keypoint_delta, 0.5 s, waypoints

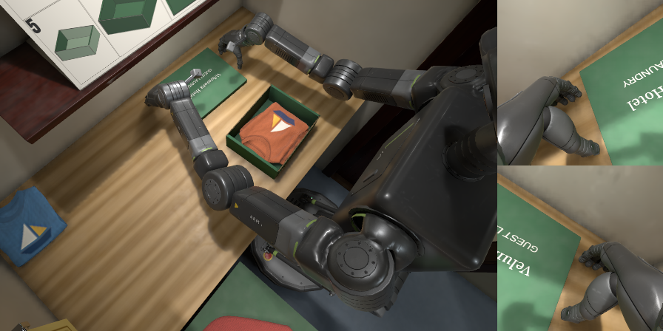R -18 829 752, -4 100 -4, -69 0 73, 83, tips 15 -2 124, 21 96 125, 4 96 125, -12 97 121, -27 97 106. L -227 828 528, 4 100 4, 77 0 -64, 84, tips 15 3 125, 21 -96 126, 4 -96 126, -13 -96 122, -27 -97 106. Base. Camera 857, 6 93 36, 100 -6 0

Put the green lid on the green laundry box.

R499508499503499496497499503t500500500i500500500m500500500r500500500 L500508500t500500500i500500500m500500500r500500500 B500500500
